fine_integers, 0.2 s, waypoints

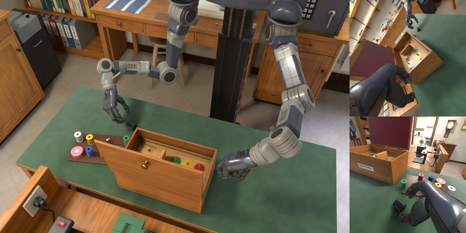R 469 -334 64, -1 54 -84, 99 14 8, 48, tips 15 15 124, 24 78 126, 6 78 125, -10 40 66, -21 39 59. L 656 204 187, 20 1 -98, -5 100 0, 30, tips 15 -24 124, 24 -70 126, 6 -69 125, -10 -40 66, -22 -39 60. Base. Camera 1179 239 1040, -61 -28 -75, -40 92 -2
46872,-33386,6380,-17492,-20545,-5971,4810,1495,1509,12429,2355,7826,12583,611,7812,12544,-987,4001,6579,-2095,3876,5944,65584,20417,18713,-702,29357,128,3019,1528,-2429,12401,2399,-6958,12575,602,-6939,12538,-973,-4013,6590,-2155,-3928,5958,0,0,0

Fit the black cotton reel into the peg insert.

46806,-33741,6004,-18205,-18873,-6790,4815,1495,1457,12429,2358,7816,12584,608,7818,12540,-995,4014,6578,-2064,3878,5942,65589,20443,18716,-702,29357,126,3010,1527,-2436,12402,2396,-6960,12578,576,-6880,12514,-977,-4011,6601,-2134,-3931,5963,-3,0,-2
